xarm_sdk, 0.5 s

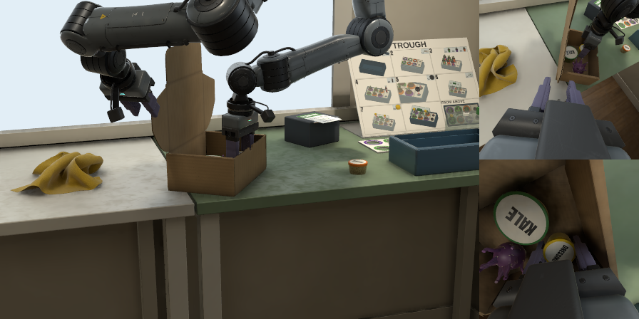R 292 -61 37, 5 -4 -100, -24 -97 2, 54. L 416 203 214, -2 -77 -64, -100 2 0, 34. Base. Camera -260 1592 521, 31 -91 -27, -95 -31 -2
right.set_servo_cartesian([292.2, -61.0, 36.6, 178.7, -3.3, -13.6])
right.set_gripper_position(492)
left.set_servo_cartesian([416.1, 202.6, 214.5, -179.8, -49.9, -91.4])
left.set_gripper_position(311)
base.move(0.0, 0.0, 0.0)

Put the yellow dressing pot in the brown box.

right.set_servo_cartesian([290.8, -60.6, 26.0, 178.8, -3.4, -13.6])
right.set_gripper_position(619)
left.set_servo_cartesian([416.2, 202.7, 214.5, -179.8, -50.0, -91.4])
base.move(-0.1, -0.1, 0.0)
